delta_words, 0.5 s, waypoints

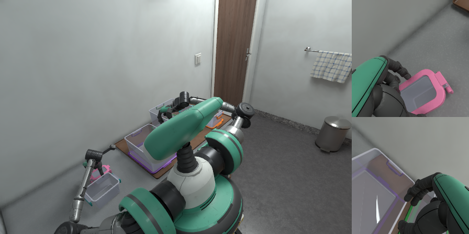R -99 623 925, -11 99 8, -82 -14 56, 33, tips 15 22 124, 24 71 125, 7 71 125, -10 40 66, -21 39 60. L -478 800 737, 1 100 0, 71 -1 -71, 46, tips 15 -5 125, 16 -87 126, 6 -45 63, -10 -43 56, -22 -42 51. Base. Camera 866, -3 54 84, 100 6 0

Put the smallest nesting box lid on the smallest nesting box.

R right 0t500500500i500500500r500500500l500500500 L left 2 down 1 away 2 close 15t501489500i501511500m500500500r500500500l500500500 B500500500
